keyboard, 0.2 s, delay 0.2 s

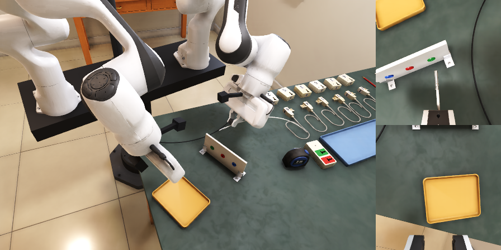R -42 510 354, 33 94 9, 64 -16 -75, 29. L 177 545 551, -40 84 -37, -42 19 89, 0. Camera 650, 4 72 70, 100 -5 0

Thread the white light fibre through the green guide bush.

R> d6 f4 s1 L> a4 f16 s4 i2 q4 j2 x1
